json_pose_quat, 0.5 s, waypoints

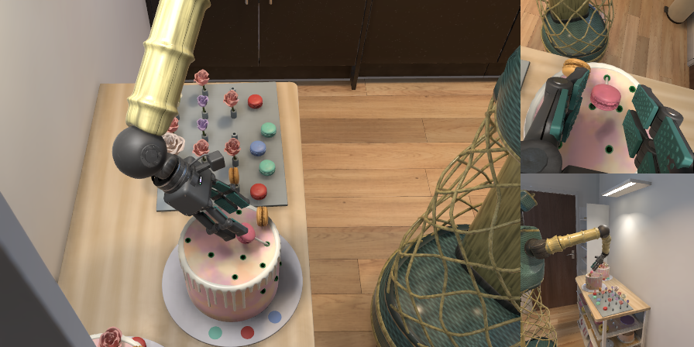R 711 -233 245, -48 39 -78, 61 79 2, 50. Camera 1009 277 1169, -34 -49 -80, -82 58 0
{"arm": {"position": [0.711, -0.233, 0.245], "rotation": [0.309, -0.302, -0.894, -0.116], "gripper": 0.050}}

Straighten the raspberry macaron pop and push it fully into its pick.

{"arm": {"position": [0.692, -0.215, 0.210], "rotation": [0.306, -0.295, -0.898, -0.112]}}
